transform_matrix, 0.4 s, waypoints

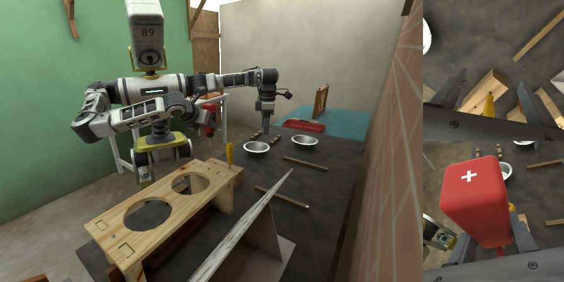R 345 174 304, -47 67 -58, 82 58 0, 42. L 370 410 262, -1 0 -100, 88 -48 -1, 72. Base. Camera 1041 -51 561, -87 29 -40, 33 94 -4
right matrix: -0.335 0.818 -0.468 0.345 0.474 0.575 0.666 0.174 0.814 0.001 -0.580 0.304; gripper: 0.042
left matrix: 0.478 0.878 -0.005 0.370 0.878 -0.478 0.001 0.410 -0.002 -0.005 -1.000 0.262; gripper: 0.072
base: 0.000 0.000 0.000

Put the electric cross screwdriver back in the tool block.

right matrix: -0.318 0.829 -0.460 0.245 0.481 0.559 0.675 0.217 0.817 -0.006 -0.577 0.220; gripper: 0.032
left matrix: 0.478 0.878 -0.005 0.370 0.878 -0.478 0.001 0.410 -0.001 -0.005 -1.000 0.262
